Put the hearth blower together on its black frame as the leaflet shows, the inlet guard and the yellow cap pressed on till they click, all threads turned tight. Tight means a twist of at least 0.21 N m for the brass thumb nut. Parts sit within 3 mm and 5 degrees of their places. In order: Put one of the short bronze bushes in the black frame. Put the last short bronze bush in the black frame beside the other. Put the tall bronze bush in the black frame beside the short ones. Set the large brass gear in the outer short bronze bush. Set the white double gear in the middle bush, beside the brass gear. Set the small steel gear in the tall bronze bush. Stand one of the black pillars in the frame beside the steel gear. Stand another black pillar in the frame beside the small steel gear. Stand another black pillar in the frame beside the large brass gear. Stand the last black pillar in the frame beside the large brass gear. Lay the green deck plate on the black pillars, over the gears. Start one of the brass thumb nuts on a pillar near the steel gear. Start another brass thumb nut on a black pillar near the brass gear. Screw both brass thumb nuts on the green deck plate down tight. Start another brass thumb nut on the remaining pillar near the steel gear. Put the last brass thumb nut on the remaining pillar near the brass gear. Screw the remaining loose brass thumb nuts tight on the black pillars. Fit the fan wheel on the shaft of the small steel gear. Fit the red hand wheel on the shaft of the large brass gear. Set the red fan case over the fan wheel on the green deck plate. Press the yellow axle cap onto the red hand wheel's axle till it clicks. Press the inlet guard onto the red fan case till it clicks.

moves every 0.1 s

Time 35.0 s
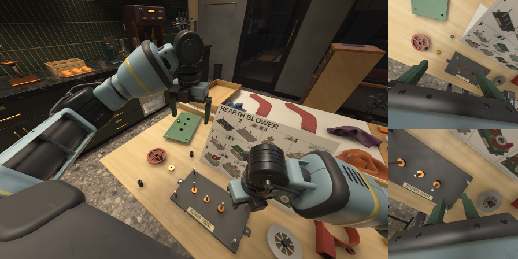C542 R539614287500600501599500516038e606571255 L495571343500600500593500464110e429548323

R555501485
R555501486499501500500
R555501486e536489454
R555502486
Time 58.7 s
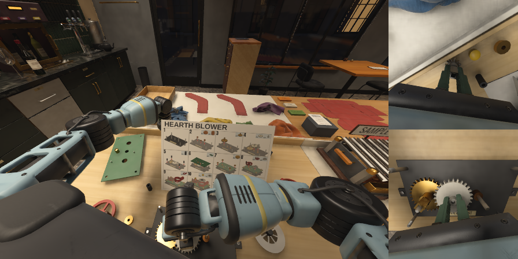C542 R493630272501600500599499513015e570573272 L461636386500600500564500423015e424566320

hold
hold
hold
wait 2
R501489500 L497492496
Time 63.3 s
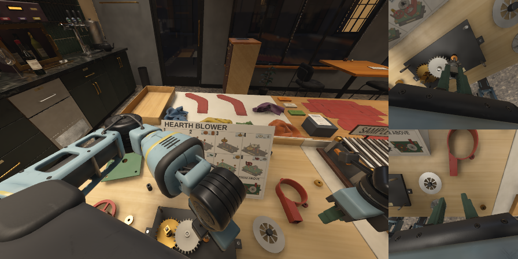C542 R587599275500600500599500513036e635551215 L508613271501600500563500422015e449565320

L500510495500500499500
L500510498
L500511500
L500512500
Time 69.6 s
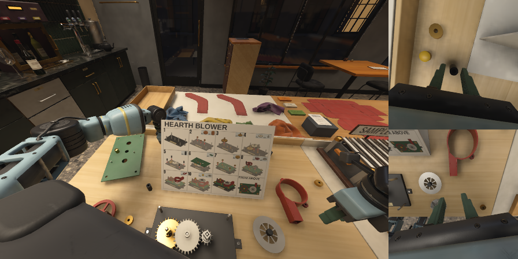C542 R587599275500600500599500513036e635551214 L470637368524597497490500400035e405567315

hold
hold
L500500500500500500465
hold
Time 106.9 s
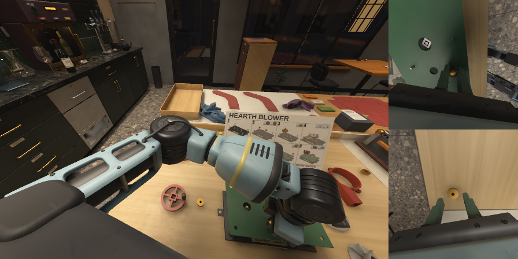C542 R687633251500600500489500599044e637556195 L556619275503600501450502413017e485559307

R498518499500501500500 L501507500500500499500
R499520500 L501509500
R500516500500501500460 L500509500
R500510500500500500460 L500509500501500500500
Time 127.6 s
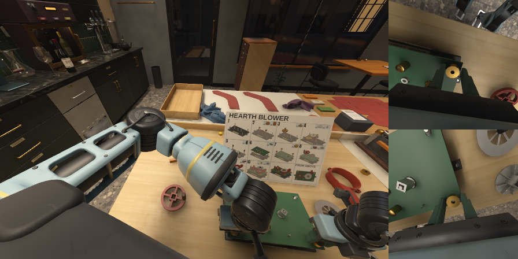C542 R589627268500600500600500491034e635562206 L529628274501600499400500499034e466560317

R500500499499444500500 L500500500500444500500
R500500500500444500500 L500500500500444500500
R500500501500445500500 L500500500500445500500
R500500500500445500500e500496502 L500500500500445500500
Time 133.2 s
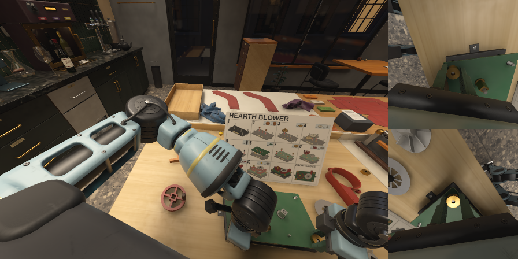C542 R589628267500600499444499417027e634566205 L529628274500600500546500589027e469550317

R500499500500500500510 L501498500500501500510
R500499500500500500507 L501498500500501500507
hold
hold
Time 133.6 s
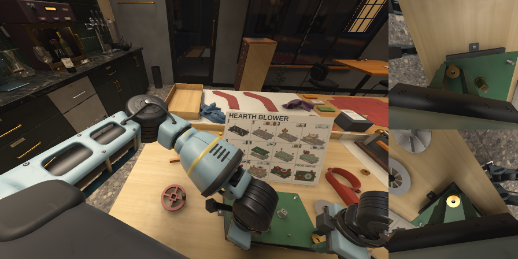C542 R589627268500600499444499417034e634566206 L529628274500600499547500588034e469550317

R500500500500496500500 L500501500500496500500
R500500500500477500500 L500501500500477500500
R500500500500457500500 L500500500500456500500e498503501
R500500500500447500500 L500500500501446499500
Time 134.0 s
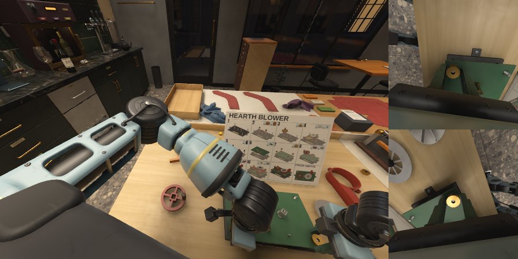C542 R589627267500600499473499404034e634565206 L529628274500600499516501599034e469551317

R500500500500445500500e501494501 L500500500501445500500
R500500500500444500500 L499500500500444500500
R501500500500444500500 L500500501500444499500
R500500499499445500500 L500500500500445499500
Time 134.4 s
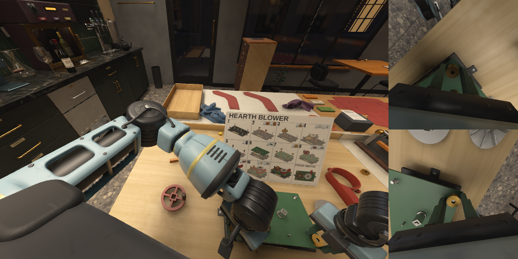C542 R589628268500600499552500415034e635564206 L529628274501600500438500579034e468555317

R500500500500445500500 L500500500500445500500e499507500
R500500500500444500500e501495502 L499500500500445500500
R500499500500444500500 L500500500500444500500
R500499500500445500500 L500500500500444500500
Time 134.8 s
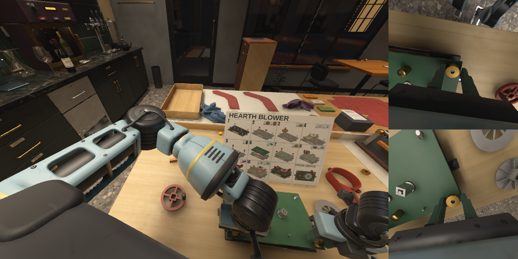C542 R589627267500600499598500481034e635562206 L529628274500600500400500509034e467558317

R500500500500445500500 L500500500500445500500
R500500500500445500500e500495502 L500500500500445499500e497508499
R500500500499444500500 L500501500500445499500
R500500500500445500500 L500500500500445500500
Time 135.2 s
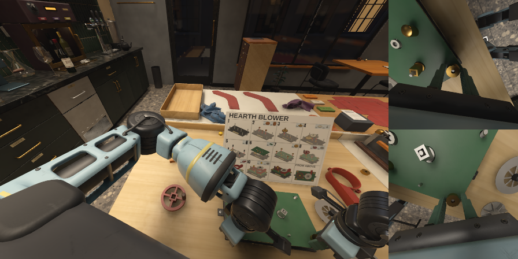C542 R589627268500600499581500559034e635561207 L529628274501600500426501433034e466562317

R500501500500444500500 L500500500500444500500
R500500500500444500500 L500500500500444500500
R500500500499445500500e501495502 L500500500500445500500e498510498
R500500500499445500500 L500500500500445500500
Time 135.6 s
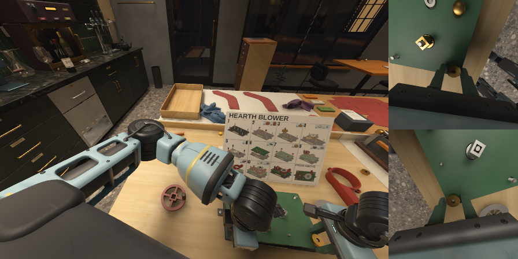C542 R589627267500600499512501599034e635560207 L529628274500600500498500400034e465568316

R500499501500444500500 L500500500500444499500
R500500500500444500500 L499501500500444500500
R500500500500445500500 L500500500500445500500e498512497
R500500500499445500500e501495502 L500500500500445500500
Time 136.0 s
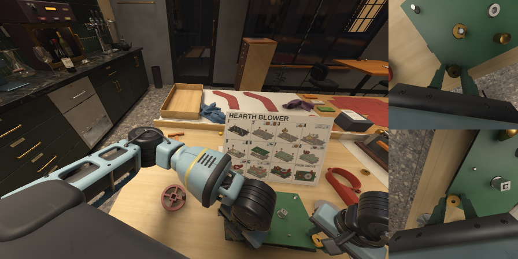C542 R589627267500600500443501582034e635559207 L529628274500600500565500424034e464574314

R500500500499445500500 L500500500500445500500
R500500500500444500500 L500500499500444500500
R500500500500445500500 L500500500501445500500
R500500500500445500500e500495502 L500500500501445499500e498515494
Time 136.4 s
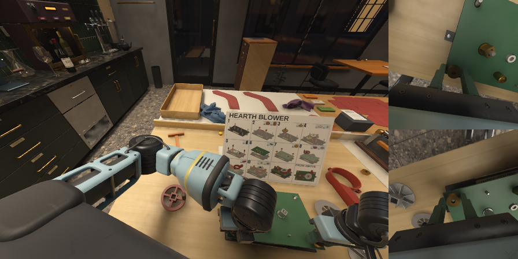C542 R589627267500600500401500515034e636557207 L529628274500600500600500496034e463580312

R500500500499448500500 L500500500500448499500
R500499500499467500500 L499500500500467500500
R500500500500488500500 L500501500500488500500
hold
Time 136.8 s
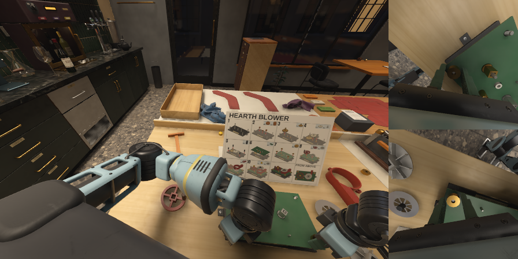C542 R589627267500600499410500457034e636556208 L529628274500600500585500553034e462585310

R500500500500500500483 L500500500500500500483
hold
hold
hold
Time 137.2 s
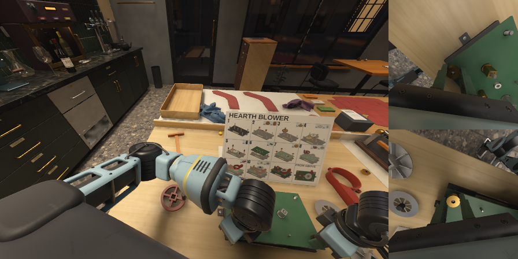C542 R589627267500600499410500456028e635556208 L529628274501600500584499554027e462585310

R500500500500504500500 L499500499500505501500
R500500500500523500500 L499500499500524501500
R500500500500544500500 L499500499500544500500e501484507
R500500500501554500500 L499500499500553501500
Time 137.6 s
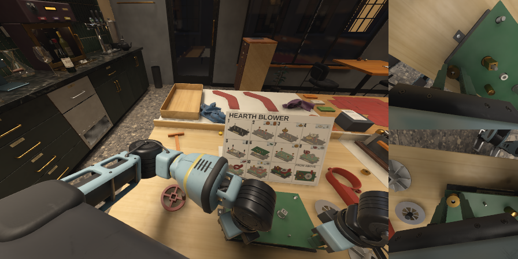C542 R589627267500600499401500488027e635557208 L530628274501600500597499524027e462582311

R500500500501555500500 L499499499500556501500
R500500500500555500500e500501500 L498499499500557501500
R500500500500556500500 L498499499500557501500
R501500500500556499500 L498499499500556501500e503482506
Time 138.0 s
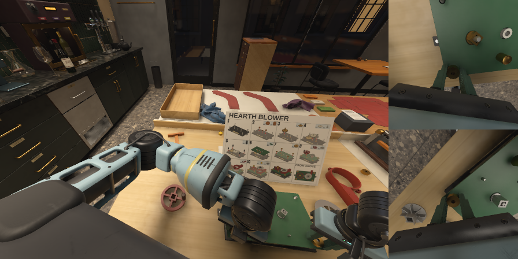C542 R589627267500600499423500564027e635558208 L530628274501600500584499445027e463575314

R501500500500555499500 L497499499500556501500
R501500500500555499500 L497499500500557501500
R501499500500556499500 L497499500501557501500
R501499500500556499500e500500499 L497499500501556501500e503483503
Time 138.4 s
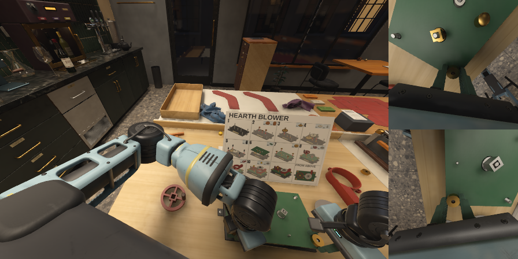C542 R589627267500600499495501600027e635560207 L530628274501600499516499401027e464569315

R501499500500555499500 L497499501501556501500
R501499500500556499500 L497499501501557501500
R501499500500556499500 L497499501501557501500
R501499500500556499500e500501499 L497499502501556501500e503485502
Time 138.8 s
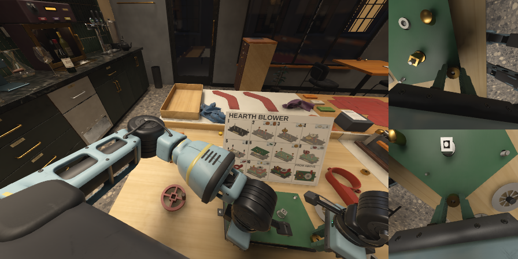C542 R589628268499600499570501572027e635561207 L530628274501600499439500421027e465564316

R501499500500555499500 L497499502502556501500
R501499500500555499500 L498499502502556501500
R501499500500555499500 L498499502501556500500
R500499500500556499500e500501500 L498499502501556500500e502487502
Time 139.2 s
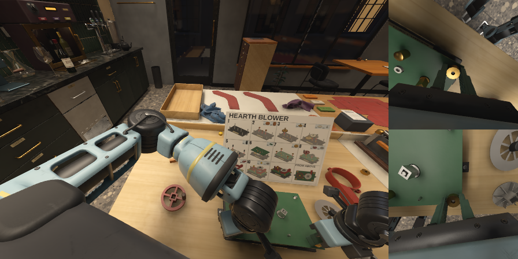C542 R589628268499600499600501498027e635563206 L530629273501600499400501491027e467560317

R500499500500556499500 L499499503501556500500
R500499500500555499500 L499499503501556500500
R500499500500555499500 L499498502501556500500
R500499500500555499500 L500498502501556500500e503488500
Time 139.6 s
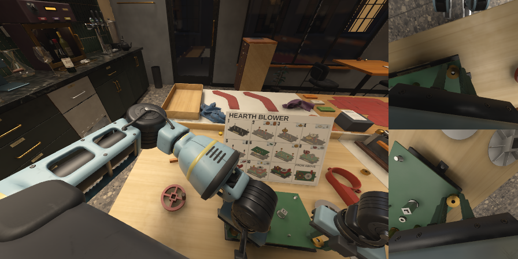C542 R589627268500600500566500425027e635564206 L529628273500600499425501567027e467556317

R500499500500555499500 L500498502501556500500
R500499500500556500500e500500500 L500498502501557500500
R500499500500556500500 L501498502501556500500
R500499500500556500500 L501498501501556500500e504488499
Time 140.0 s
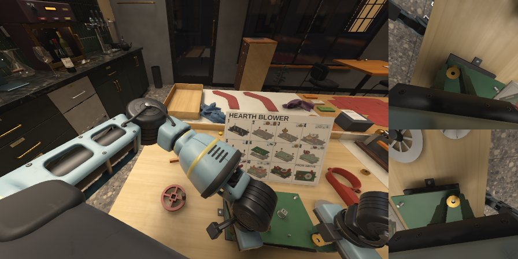C542 R589627267500600499490499400027e635565206 L529628274500600499498501600027e469552317

R500499500500552500500 L501498501501552500500
R500499500500533500500 L501498500501534500500
hold
hold
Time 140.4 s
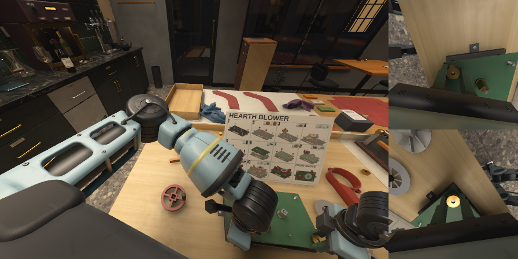C542 R589627267500600499444499417027e634566205 L529628274500600500547500588027e469550316

hold
R500499500500500500510 L501498500500500499510
R500499500500500500507 L501498500500500499507
hold
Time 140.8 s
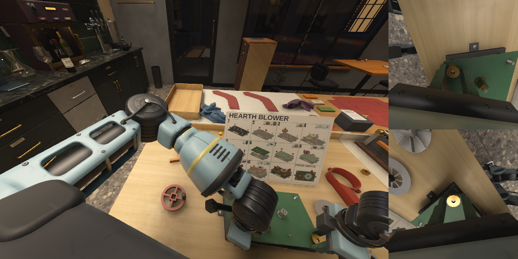C542 R589627268500600499444500417034e634566205 L530628274501600499547500588034e469550317

hold
R500500500500489500500 L499500500500488500500
R500500500500468500500 L499500500500466500500
R500500500500454500500e501495501 L500500500500450500500
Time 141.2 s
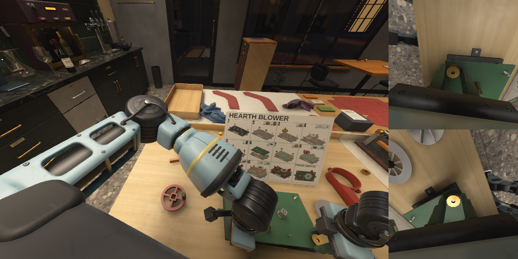C542 R589627267500600499462499407034e634566205 L529628274501600500526500597034e469551317

R500500500500449500500 L500501500500445500500
R500499500500449500500 L500501501500444500500e499506500
R500500500499449500500 L500500500500444500500
R500500500500448500500 L500499500500444500500
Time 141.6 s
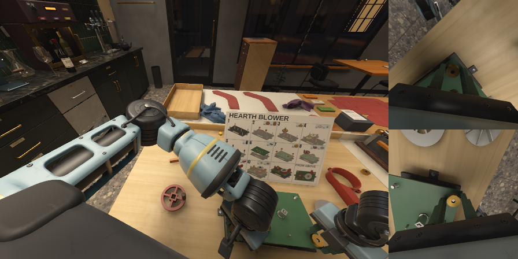C542 R589627268500600499536499407034e635564206 L529628274500600500447500585034e468553317

R500500500500448500500 L500500500500445500500
R500500499500449500500e501494501 L500500500500445500500
R500500500500450500500 L500500500500445500500
R500499500500449500500 L500500500500444499500e498506500
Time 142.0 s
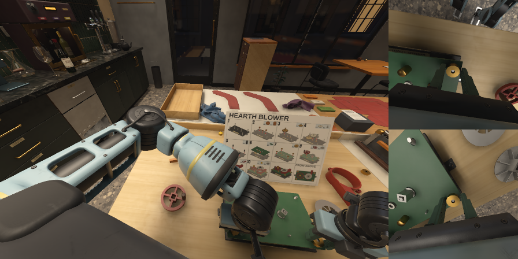C542 R589627267500600500594500466034e635562206 L529628274500600499400500509034e467558317

R500500500499448500500 L499500500501445500500
R500500500499448500500 L500500500500445500500
R500500500500449500500 L500500500500444500500
R500500500500449500500e501495500 L500500500500444500500
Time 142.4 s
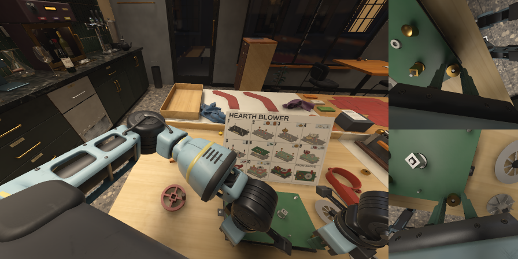C542 R589627267500600499591500541034e635562206 L529628274500600500426500433034e466561316

R500500500500449500500 L500500500500444500500
R500500500500449500500 L500500500500445500500
R500500500500449500500 L500501500500445500500e497509499
R500500500499449500500 L500500500500445499500
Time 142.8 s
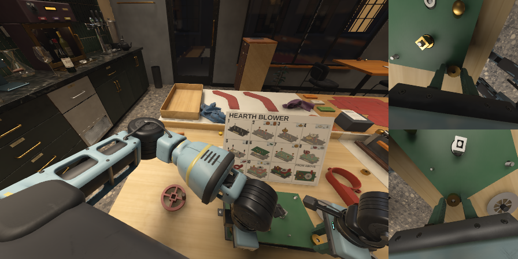C542 R589627267500600500538500592034e635560207 L529628274500600500499500400034e465566316

R500500500499448500500 L500500500500444500500
R500500500500448500500e501495500 L500501500500444500500
R500499500500449500500 L500500500500445500500
R500500500499460500500 L500500500500445500500
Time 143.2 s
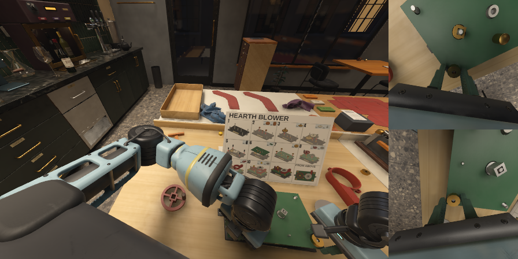C542 R589627267501600500465501594034e635559207 L529628274500600500572499431034e464572315

R500500500499480500500 L499500500500445500500
L500500500501445500500e498513496
R500500500 L500500500501444500500
L500500499500445500500
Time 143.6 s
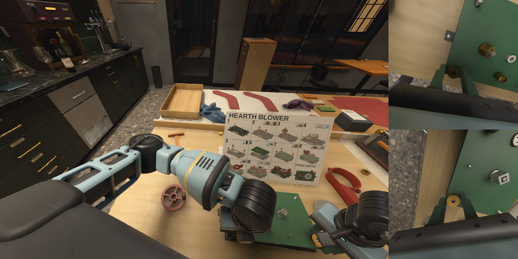C542 R589627267501600499456501590034e635559208 L529628274500600500600500507034e463578312

L500500500500445499500
L500500500500457499500e498511495
L499501500500478500500
L500500500
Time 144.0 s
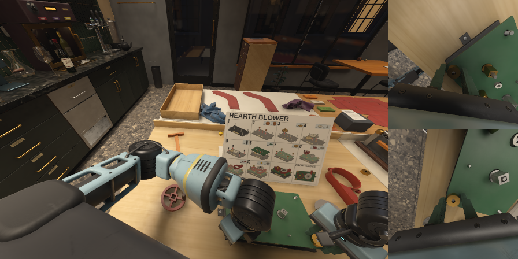C542 R589627267501600499456501590034e635559208 L529628274501600500584500553034e462584310

hold
R500500500500500500483 L500500500500501500483
L500500500
hold
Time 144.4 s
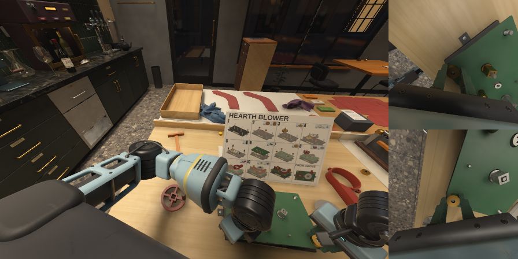C542 R589627267500600499456501590028e635559208 L530628274501600500585499553027e462584310

hold
R500500500500512500500 L499500499500512500500
R500500500500534500500 L499500499500534500500
R500500500501550500500 L499500499500551501500
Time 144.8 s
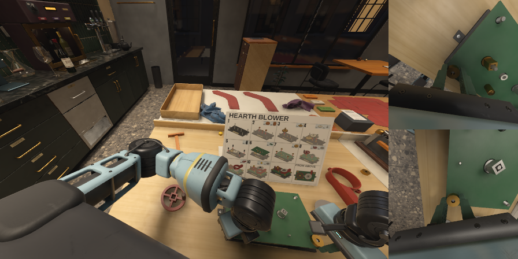C542 R589627267500600499487501599027e635559207 L530628274501600500597499524027e462582311

R500500500501554500500e500501499 L499500499500556501500e503481507
R500500500501555500500 L498500499500557501500
R500500500501555500500 L498500499500557501500
R500500500501555500500 L498500499500557501500
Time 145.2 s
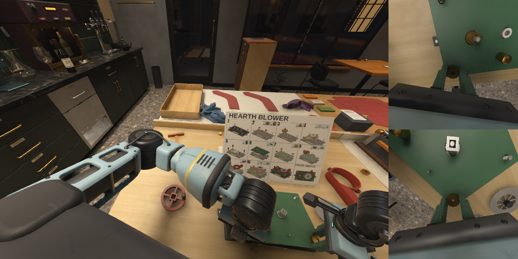C542 R589627267500600499563501577027e635561207 L530628274501600499583499444027e463575314

R500500500501554499500e500501499 L497500499501556501500e503483505
R500500500501555499500 L497499499501557501500
R500500500501555499500 L497499500500557501500
R500500500500555499500 L497499500500557501500
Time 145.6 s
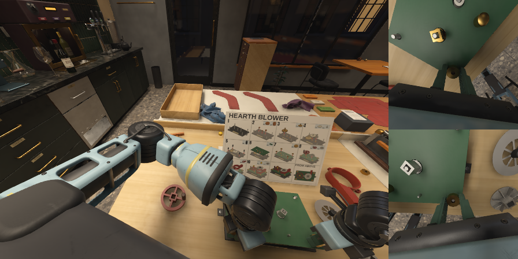C542 R589627268500600499600500507027e635562207 L530628274502600499515499401027e464569315

R500500500500555499500e500501500 L497499500501557501500e504484503
R500500500500555499500 L497499501501557501500
R501500500500555499500 L497499501501557501500
R500499500500555499500 L497499502501557501500
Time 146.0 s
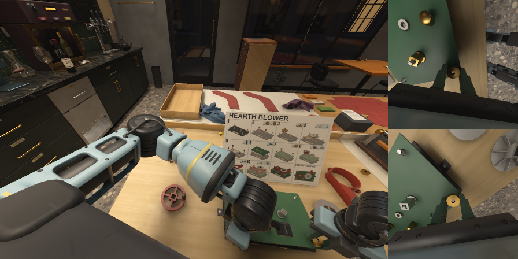C542 R589627268500600499574500432027e635563206 L530628274501600499437500422027e465564316

R500499500500555499500 L497499502502556501500e504485502
R500499500500555499500e500501500 L497499502502556501500
R500499500500555499500 L498499503502556501500
R500499500500543500500 L498499503501557500500
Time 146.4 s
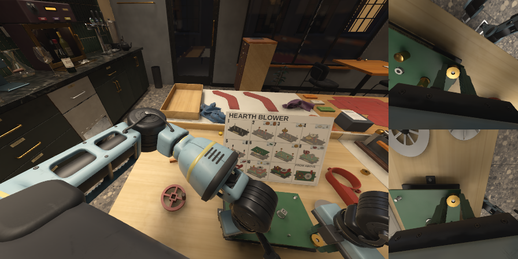C542 R589627268500600499505499400029e634564206 L530628273501600499400501493027e467559317

R500499500500522500500 L498499503501557500500
L499499503501557500500e502487501
L499499503501556500500
L500499503501556500500
